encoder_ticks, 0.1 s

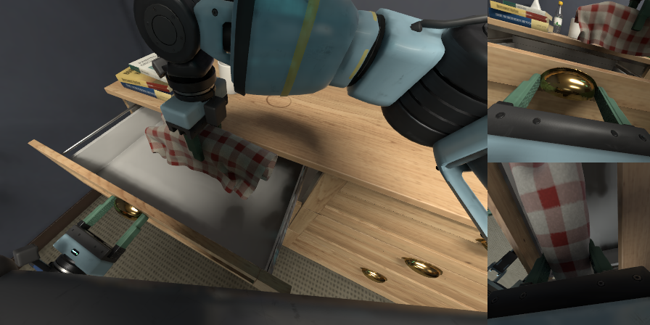R joints 134 -4 -85 80 100 -96 17, 466 99 932, 0 0 -100, 92 -40 0, 55. L joints -23 38 14 138 -163 -10 -164, 360 297 799, 92 -38 0, -38 -92 0, 92. Torso joints 307. Base. Head 4 53. Camera 219 5 1200, 61 5 -79, 7 -100 0
3574,2007,1077,2954,3181,961,2247,55,1784,2484,2206,3619,188,1936,183,92,307,0,0,2048,2096,2646

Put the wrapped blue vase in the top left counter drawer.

3539,2012,1056,2966,3152,985,2249,45,1782,2488,2210,3614,191,1933,186,82,307,0,0,2048,2096,2645
